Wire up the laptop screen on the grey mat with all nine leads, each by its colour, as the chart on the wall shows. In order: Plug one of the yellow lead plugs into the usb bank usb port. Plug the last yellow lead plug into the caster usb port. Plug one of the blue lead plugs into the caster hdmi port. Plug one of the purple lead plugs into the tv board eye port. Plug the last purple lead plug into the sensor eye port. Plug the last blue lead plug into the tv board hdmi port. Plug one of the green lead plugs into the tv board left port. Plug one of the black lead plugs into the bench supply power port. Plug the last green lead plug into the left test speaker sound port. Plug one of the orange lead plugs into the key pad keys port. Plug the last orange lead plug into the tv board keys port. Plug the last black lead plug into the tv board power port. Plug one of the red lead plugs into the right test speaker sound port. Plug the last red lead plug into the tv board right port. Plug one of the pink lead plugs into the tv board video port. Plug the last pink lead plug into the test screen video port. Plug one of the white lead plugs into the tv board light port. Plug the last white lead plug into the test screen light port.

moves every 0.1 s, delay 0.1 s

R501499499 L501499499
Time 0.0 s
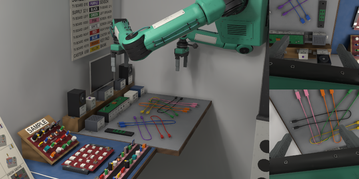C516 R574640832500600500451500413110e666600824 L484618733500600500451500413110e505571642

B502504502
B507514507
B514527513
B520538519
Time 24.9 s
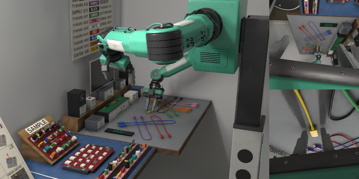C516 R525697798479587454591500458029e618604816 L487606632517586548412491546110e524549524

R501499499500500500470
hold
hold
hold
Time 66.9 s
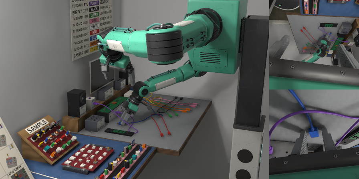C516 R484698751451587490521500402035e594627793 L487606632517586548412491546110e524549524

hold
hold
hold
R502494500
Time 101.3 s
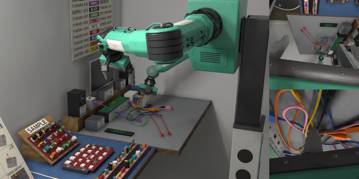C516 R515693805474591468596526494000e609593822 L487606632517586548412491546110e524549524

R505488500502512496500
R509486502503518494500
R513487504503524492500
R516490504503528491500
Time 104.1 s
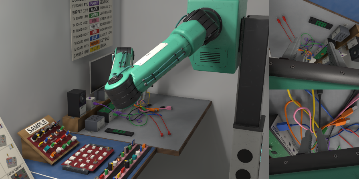C516 R513684811491597476594500466013e603590823 L492635682502590543401495513062e493595562

L506528548498490499500
L505528548498490499492
L505528548498490499500
L505528548498490499491
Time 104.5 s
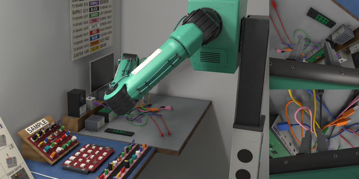C516 R513684811491597476594500466013e602590823 L495647704496592540400497497045e490610586

R500499499 L505528547498489499500
L505528547498489499492
L505528546498490498500e509514552
L504529545498491498496
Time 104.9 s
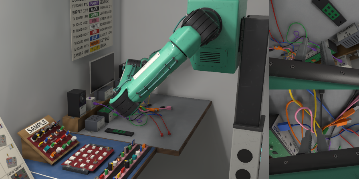C516 R513684811491597476594500466013e602590823 L498660726492593535402499482028e494621610

L503530541499493499500
L502532536500495500500
L501534530
L500533526
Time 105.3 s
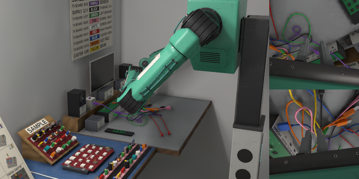C516 R513684811491597476594500466013e602590823 L499674744490594532404500472024e500625630

L498528520
L498522514
L499512507
hold
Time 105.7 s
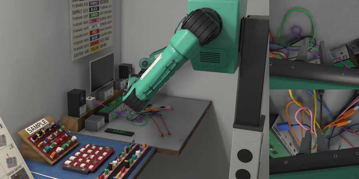C516 R513684811491597476594500466013e602590823 L499686753490594533404500472024e505627640

hold
hold
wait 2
L501499499
L502498498
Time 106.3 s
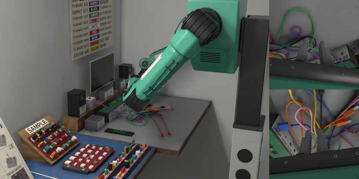C516 R513684811491597476594500466013e602590823 L499686753490594533404500472024e506627641

hold
hold
hold
R501504497 L500508500
R501508496e494503498 L499517502500499499500
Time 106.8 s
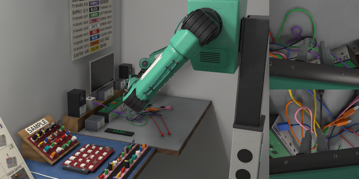C516 R513684811491597476594500466013e602590823 L499685753490594533404500472024e506627640

R500510495 L499522502
R500510496 L499524502
R501510496500499500500 L500520501
R501508496 L500513499
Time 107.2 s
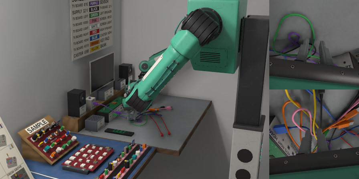C516 R513689810491597476594500466013e600592822 L499695754491594533404501471024e509628643

R501505496 L500506498
hold
hold
hold
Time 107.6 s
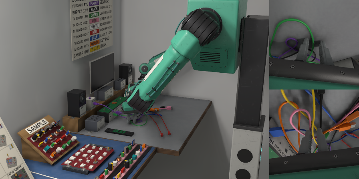C516 R513692809491597475594500467013e600593822 L499699754491594533404500471024e510629644

hold
R500498499
hold
hold
R501498499
hold
hold
R500499498500500500487 L501499499500500500476
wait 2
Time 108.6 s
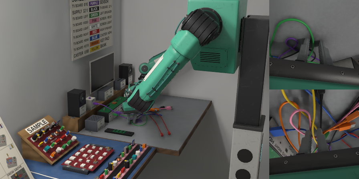C516 R513692809491597475594500467005e600593822 L499699754491594533404500471011e510629644

hold
R501497500 L500498499501501500500
R502491501498501501500 L501494501504503501500e495498496
R502484503495501502500 L501489502507506502500
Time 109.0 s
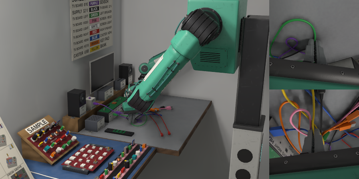C516 R513691809492597475594500467002e600593822 L499698754491594533404501472003e510629644

R503480505493500503500 L501486503509508503500
R503479507493500503500 L501485504510508503500
R504481508493500502500 L502486503509508502500
R504482510493500502500 L502488503508507501500
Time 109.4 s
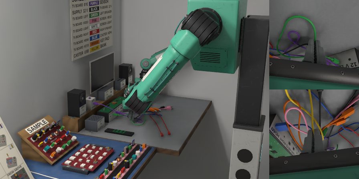C516 R514684811488594467594500466002e604590823 L499693756492589545402500482003e507629638

R504482510494500502500 L500492501505504501500
R504482510494500502500
R504483509494500502500
R504484508494500502500
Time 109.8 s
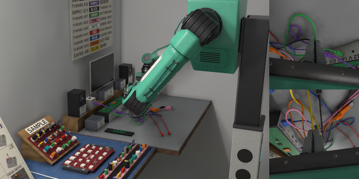C516 R515677816485589458594500466002e607588825 L499690757494585552401500489003e506628635

R503489505
hold
hold
L501499499
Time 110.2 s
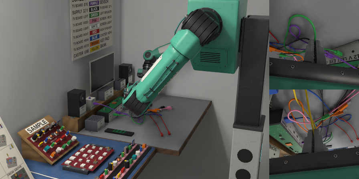C516 R516673819483587453594500466002e609586825 L499690757494585552401500489003e506628635

hold
L501499499
hold
R508500503502503500500 L499498493501500500500
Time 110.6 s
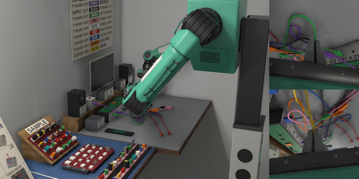C516 R516673819483587453594500466002e609586825 L499690757494585552401500489003e506628635

R518501508505506498500 L497497486502500500500
R526501513508508497500 L496496481502500500500
R530501515509509497500 L496495480502500500500
R533503517509510496500e520481505 L495496479502500500500
